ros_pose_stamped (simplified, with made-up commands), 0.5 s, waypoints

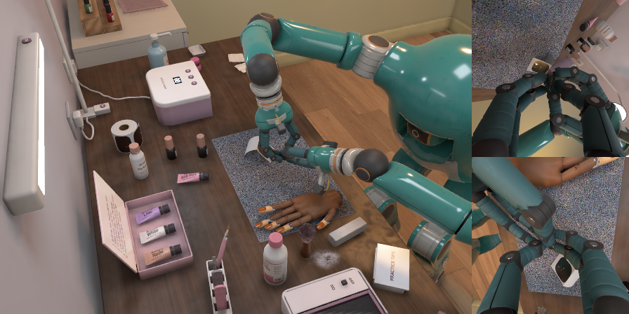R 529 -171 87, -10 19 -98, 90 -40 -17, 3, tips 0 -9 145, 12 13 147, -12 11 146. L 521 -156 87, 11 -91 -39, 72 -20 66, 10, tips 0 14 145, 12 -14 146, -12 -13 146. Camera 1111 417 818, -44 -60 -67, -77 63 -5
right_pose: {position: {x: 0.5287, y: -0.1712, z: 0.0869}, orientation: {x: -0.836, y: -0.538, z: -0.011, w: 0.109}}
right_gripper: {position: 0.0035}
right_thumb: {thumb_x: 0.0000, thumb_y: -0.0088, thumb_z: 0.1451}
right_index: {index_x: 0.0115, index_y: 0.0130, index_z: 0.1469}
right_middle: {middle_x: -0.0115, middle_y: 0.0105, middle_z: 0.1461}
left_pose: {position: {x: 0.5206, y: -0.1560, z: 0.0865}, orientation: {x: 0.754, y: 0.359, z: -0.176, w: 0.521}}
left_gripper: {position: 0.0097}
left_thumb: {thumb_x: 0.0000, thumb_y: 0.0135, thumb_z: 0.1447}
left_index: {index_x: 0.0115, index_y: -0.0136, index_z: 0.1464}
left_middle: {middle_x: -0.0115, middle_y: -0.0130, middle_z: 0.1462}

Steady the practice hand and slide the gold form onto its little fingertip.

right_pose: {position: {x: 0.5283, y: -0.1708, z: 0.0869}, orientation: {x: -0.836, y: -0.538, z: -0.011, w: 0.109}}
right_gripper: {position: 0.0498}
right_thumb: {thumb_x: 0.0000, thumb_y: -0.0417, thumb_z: 0.1446}
right_index: {index_x: 0.0115, index_y: 0.0264, index_z: 0.1469}
right_middle: {middle_x: -0.0115, middle_y: 0.0265, middle_z: 0.1471}
left_pose: {position: {x: 0.5213, y: -0.1566, z: 0.0861}, orientation: {x: 0.753, y: 0.362, z: -0.174, w: 0.522}}
left_gripper: {position: 0.0000}
left_thumb: {thumb_x: 0.0000, thumb_y: 0.0073, thumb_z: 0.1426}
left_index: {index_x: 0.0115, index_y: -0.0065, index_z: 0.1444}
left_middle: {middle_x: -0.0115, middle_y: -0.0070, middle_z: 0.1440}
